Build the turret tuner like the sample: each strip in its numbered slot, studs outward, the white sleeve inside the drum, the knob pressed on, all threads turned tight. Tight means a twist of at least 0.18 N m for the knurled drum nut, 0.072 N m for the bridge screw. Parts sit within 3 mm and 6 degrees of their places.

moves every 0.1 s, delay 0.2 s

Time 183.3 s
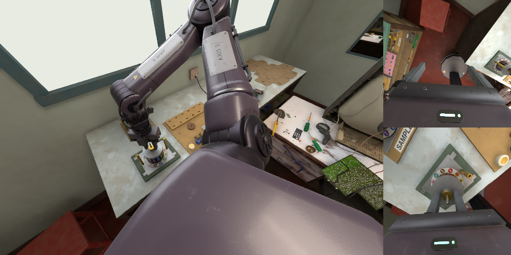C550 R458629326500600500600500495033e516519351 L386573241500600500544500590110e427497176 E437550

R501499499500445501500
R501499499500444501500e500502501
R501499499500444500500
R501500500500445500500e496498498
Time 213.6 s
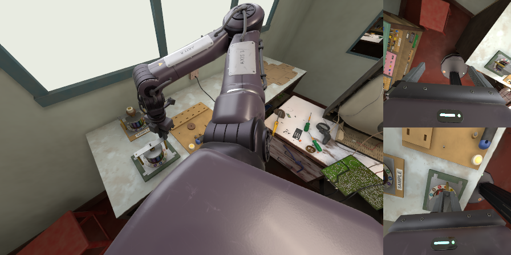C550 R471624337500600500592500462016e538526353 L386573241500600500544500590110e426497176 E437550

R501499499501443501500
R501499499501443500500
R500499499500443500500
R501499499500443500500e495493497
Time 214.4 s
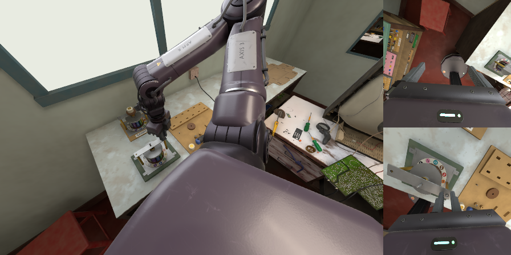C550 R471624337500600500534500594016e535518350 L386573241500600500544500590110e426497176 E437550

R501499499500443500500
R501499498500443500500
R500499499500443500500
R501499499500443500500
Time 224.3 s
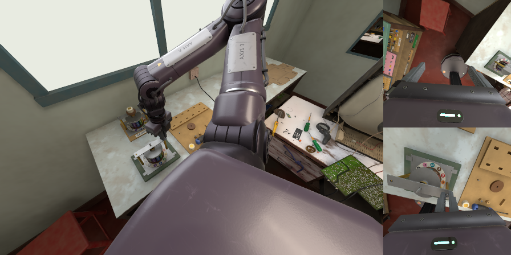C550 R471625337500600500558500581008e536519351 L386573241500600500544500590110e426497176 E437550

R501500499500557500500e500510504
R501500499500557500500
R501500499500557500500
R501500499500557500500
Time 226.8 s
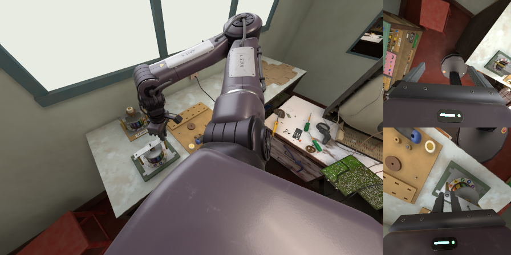C550 R471625337500600500488500401016e538530355 L386573241500600500544500590110e426497176 E437550

R500500499500443501500
R501500499500442501500e498495498
R501500499500442500500
R500500499500443500500
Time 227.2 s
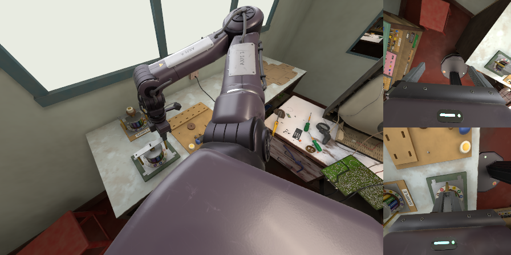C550 R471625337500600500559500419016e538527354 L386573241500600500544500590110e426497176 E437550

R500500499500443501500e497495498
R501500499500443501500
R501500499500443500500
R501500499501443500500
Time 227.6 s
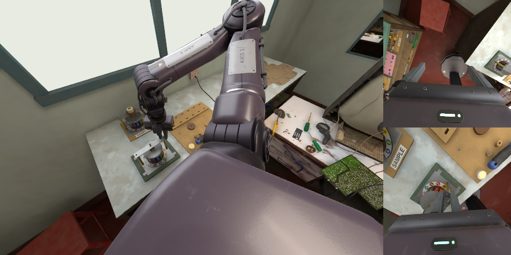C550 R471625337500600500600500504016e537524353 L386573241500600500544500590110e426497176 E437550

R500500499500443501500
R501500499500443500500e496494498
R501500499500443500500
R501500499500443500500
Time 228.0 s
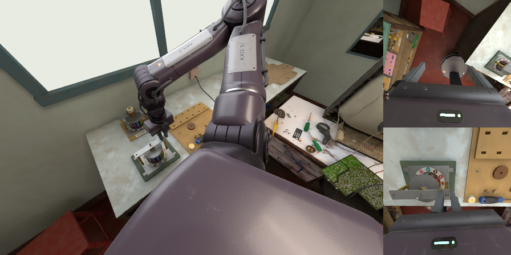C550 R471625337500600500562500578016e536520351 L386573241500600500544500590110e426497176 E437550

R501500499500443500500
R500500499500442501500
R500500499500442501500
R501500499500443500500
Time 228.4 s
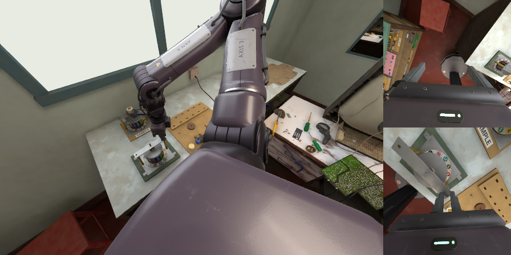C550 R471625337500600500492500600016e534516350 L386573241500600500544500590110e426497176 E437550

R501500499500443500500
R501500499500443500500
R500500499500443500500
R500500499500446500484
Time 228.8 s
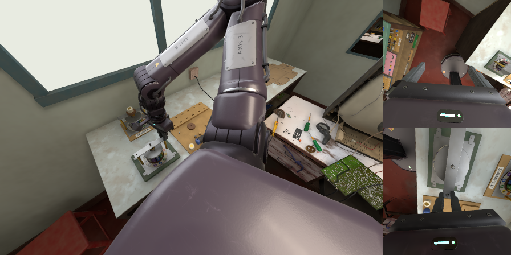C550 R471625337500600500419500558016e532511347 L386573241500600500544500590110e426497176 E437550

R501500499500461500500
R501500499500478500500
R501500499500491500500
hold
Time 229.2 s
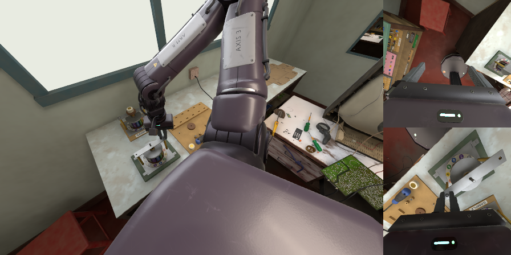C550 R471625337500600500401500484009e530507344 L386573241500600500544500590110e426497176 E437550

R501500499500500500500
hold
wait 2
R501500499500525500500
R501500499500549500500
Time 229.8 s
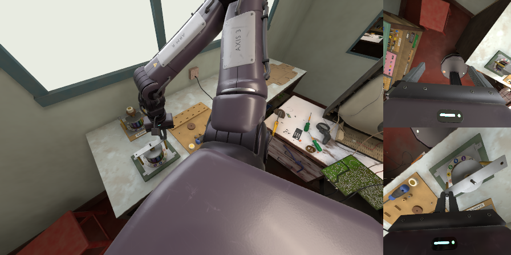C550 R471625337500600500402500478008e529506344 L386573241500600500544500590110e426497176 E437550

R501500499500557500500
R501500499500558500500
R501500499500558500500
R501500499500558500500
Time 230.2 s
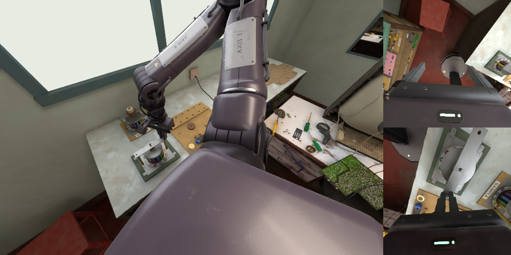C550 R471625337500600500410500544008e531510346 L386573241500600500544500590110e426497176 E437550

R501500499500558500500
R501500499500558500500
R501501499500558500500
R501501499500557500500
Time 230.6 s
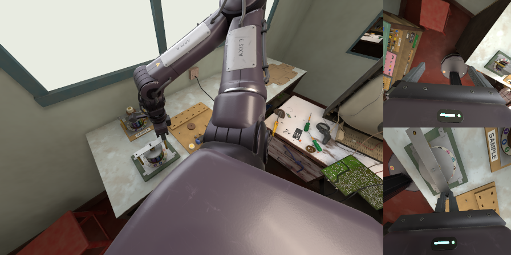C550 R472625337500600500476500597008e534514349 L386573241500600500544500590110e426497176 E437550

R501501499500557500500
R501501499500557500500
R501501499500558500500
R501501499500558500500
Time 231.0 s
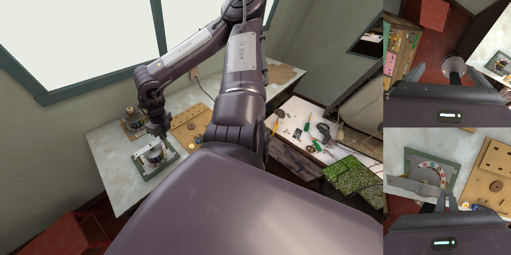C550 R471625337500600500558500582008e535519351 L386573241500600500544500590110e426497176 E437550

R501501499500558500500e501512505
R501501500500558500500
R501501500500557500500
R501501500500557500500
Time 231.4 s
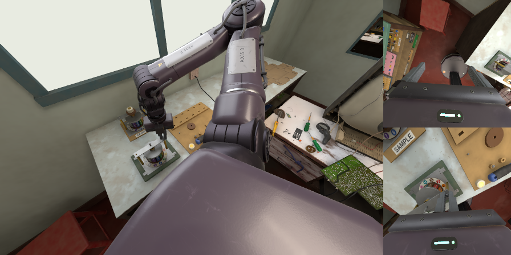C550 R471625337500600500598500519008e537523353 L386573241500600500544500590110e426497176 E437550

R501501500500558500500
R501501499500558500500
R501501499500558500500
R501501499500557500500
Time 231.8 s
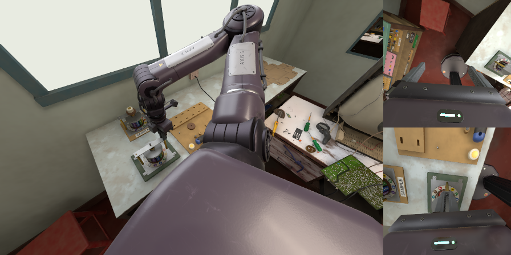C550 R471625337500600500579500438008e538526354 L386573241500600500544500590110e426497176 E437550

R501501499500557500500
R501501499500558500500
R501501499500558500500e499508503
R501501499500554500510
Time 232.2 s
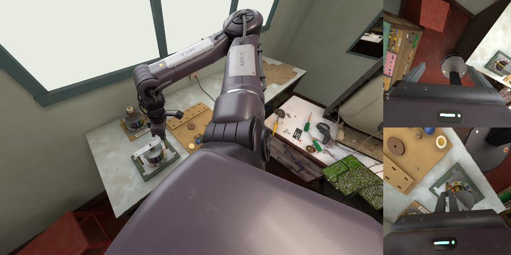C550 R471625337500600500493500400008e538528354 L386573241500600500544500590110e426497176 E437550

R501501499500540500508
R501501499500522500500
R501501499500510500500
hold
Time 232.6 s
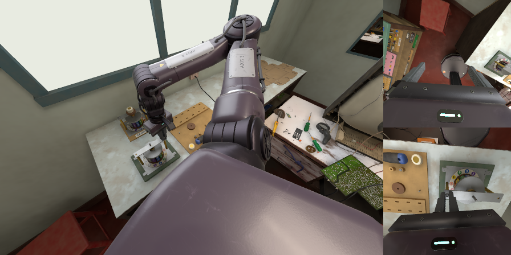C550 R471625337500600500435500424008e538531355 L386573241500600500544500590110e426497176 E437550

hold
hold
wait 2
R501501499500476500500
R501501499500452500500
